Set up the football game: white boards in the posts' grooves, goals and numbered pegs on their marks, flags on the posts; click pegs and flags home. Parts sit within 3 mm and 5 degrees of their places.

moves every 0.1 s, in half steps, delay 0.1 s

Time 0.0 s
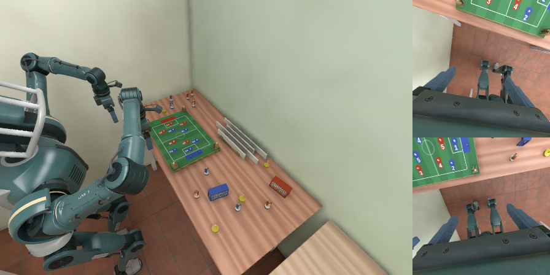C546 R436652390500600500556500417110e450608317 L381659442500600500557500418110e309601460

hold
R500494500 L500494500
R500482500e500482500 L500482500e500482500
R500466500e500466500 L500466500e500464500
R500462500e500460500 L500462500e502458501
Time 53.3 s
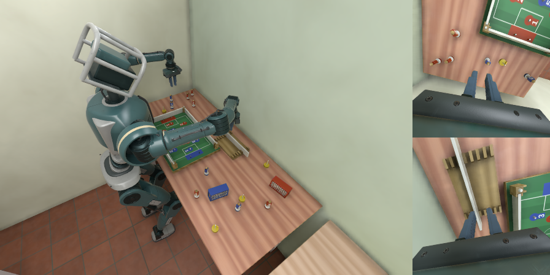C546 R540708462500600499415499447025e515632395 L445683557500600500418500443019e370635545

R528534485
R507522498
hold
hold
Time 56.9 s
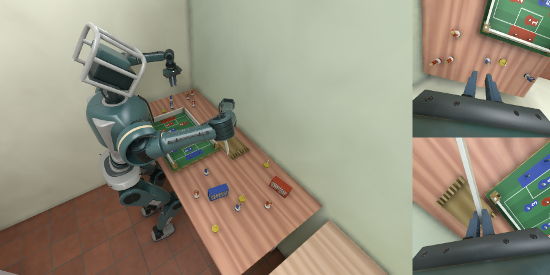C546 R529702447500600497400500496007e516622379 L445683557500600500418500443019e370635545

R448500472499540502500e495476478
R449500471500540500500
R449500471497540500500
R448500472497538500500
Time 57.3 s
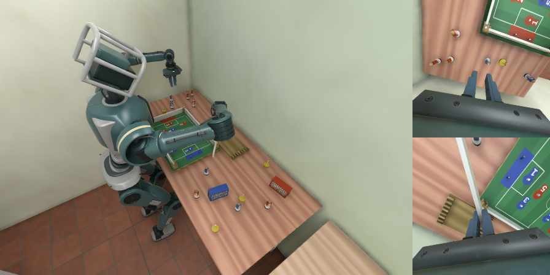C546 R516702440499600496404500528007e515617374 L445683557500600500418500443019e370635545

R449500473499538502500
R448500472499540502500
R449498473499540502500
R449500473499540502500
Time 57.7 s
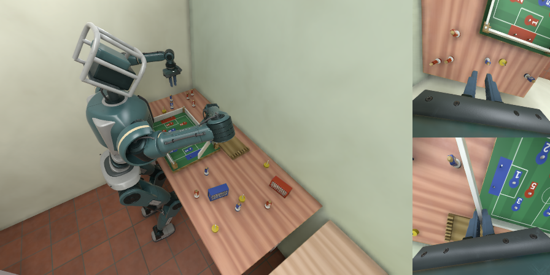C546 R507702435498600496414500551007e514615371 L445683557500600500418500443019e370635545

R448500472499540502500e500504482
R449502473497538500500e503508481
R449504473499538502500e500502484
R451506475499538502500
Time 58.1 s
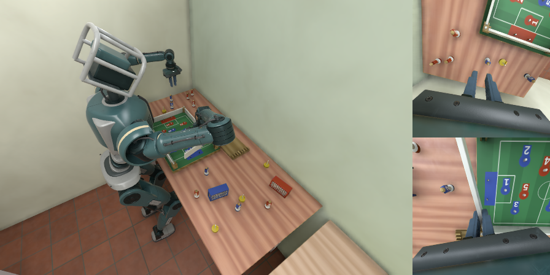C546 R496703430496600496431500573007e514614367 L445683557500600500418500443019e370635545

R455510476497534503500
R472520484499522502500
R487526494500510500500e507520504
R496520499500504500500
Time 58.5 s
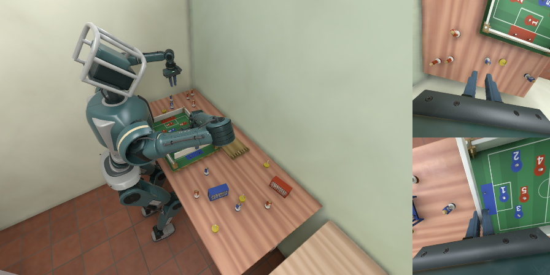C546 R489705426494600496447500585007e514614366 L445683557500600500418500443019e370635545

hold
R500500500
hold
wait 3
R500508500
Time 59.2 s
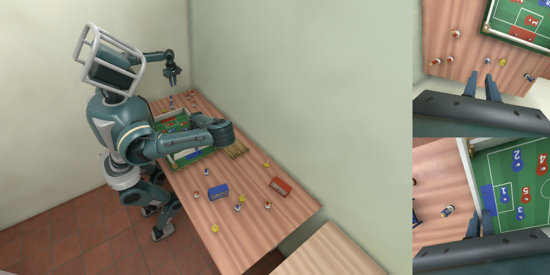C546 R488707426494600496448500586007e515616366 L445683557500600500418500443019e370635545

R500516500
R500520500500498500500
R501520498e507524498
R504516501e507528498
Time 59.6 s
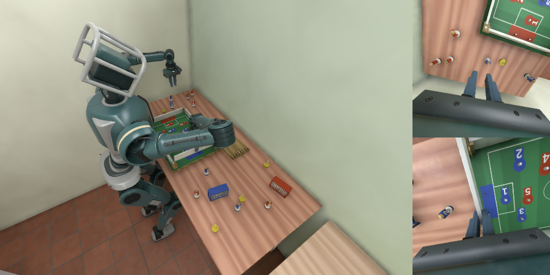C546 R488710426494600496447500585007e515618367 L445683557500600500418500443019e370635545

R507512504e507524495
R508508506501500498500e504514498
R503508503504500495500
R503508503504500495500
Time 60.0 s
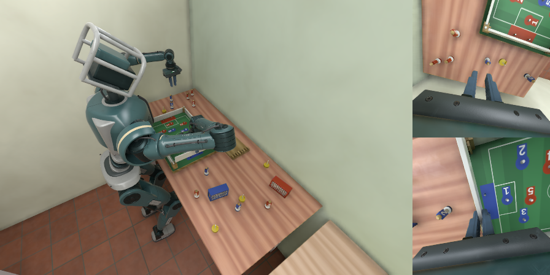C546 R489713426495600497448500585007e517623366 L445683557500600500418500443019e370635545

R503508503504500495500
R503508503504500495500
R503508503504500495500
hold
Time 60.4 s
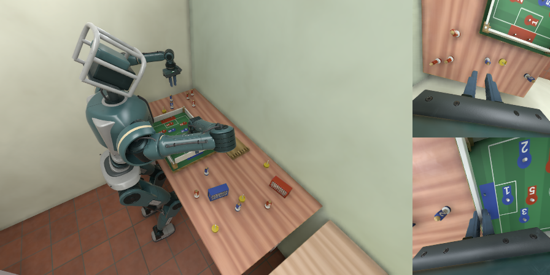C546 R489714426499600499448500585007e517623366 L445683557500600500418500443019e370635545

hold
hold
R503510503
R503520503
R502526501
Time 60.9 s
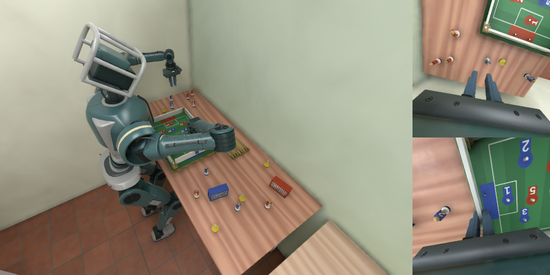C546 R489715426500600500448500585007e517624366 L445683557500600500418500443019e370635545

R502528501e504524508
R500526500e506530499
R500522500e504532498
R500512500
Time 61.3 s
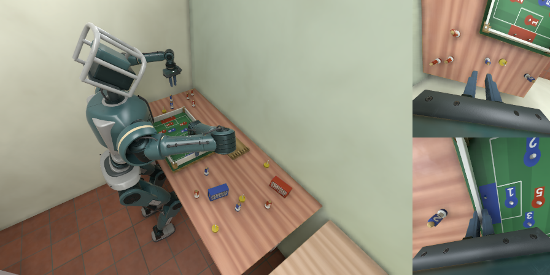C546 R489721426500600500448500585007e518628367 L445683557500600500418500443019e370635545

hold
hold
R500502500500500500512
hold
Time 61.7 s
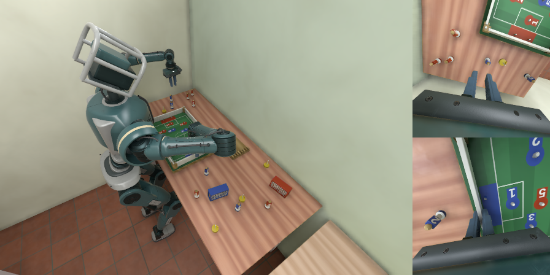C546 R489722426499600500448500585007e518631367 L445683557500600500418500443019e370635545

hold
hold
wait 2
R500484500
R501464498
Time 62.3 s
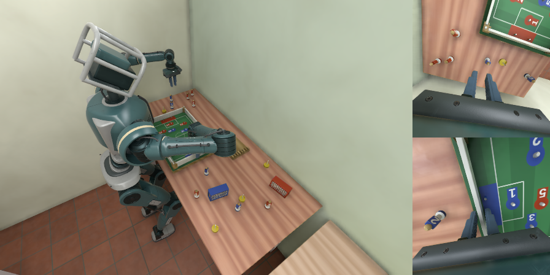C546 R489723426499600500448500585019e518631367 L445683557500600500418500443019e370635545

R506438487500502500500
R516428469500504500535
R531450437500506500500
R545480412500508500500
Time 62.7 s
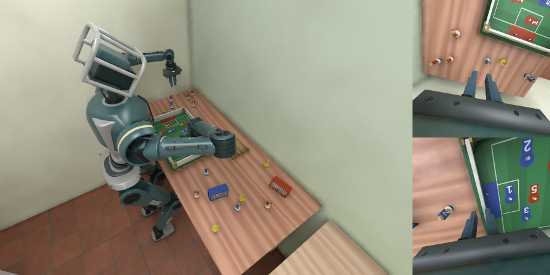C546 R490712423500600500449500586022e516625359 L445684557500600500418500443019e370635545

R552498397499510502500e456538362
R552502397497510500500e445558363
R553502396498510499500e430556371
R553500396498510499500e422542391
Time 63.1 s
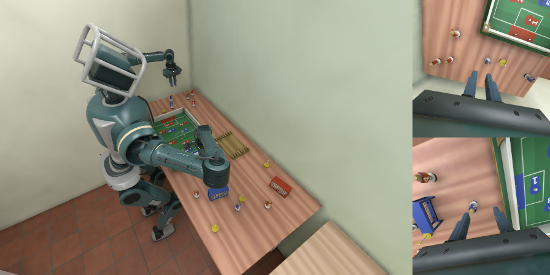C546 R501709401499600500455500589054e504634325 L445683557500600500418500443019e370635545

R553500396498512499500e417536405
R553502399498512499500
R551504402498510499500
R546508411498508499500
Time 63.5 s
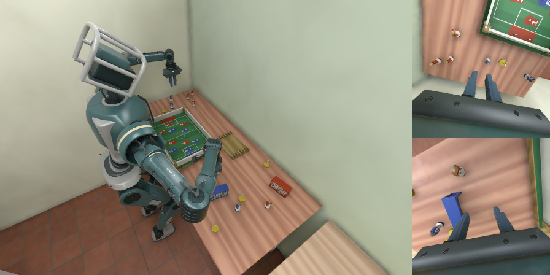C546 R511709382500600500462500592054e490640311 L445683557500600500418500443019e370635545

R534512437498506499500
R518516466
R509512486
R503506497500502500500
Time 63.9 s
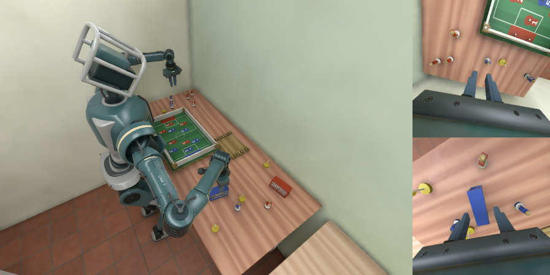C546 R518711368500600499466500594054e480644304 L445683557500600500418500443019e370635545

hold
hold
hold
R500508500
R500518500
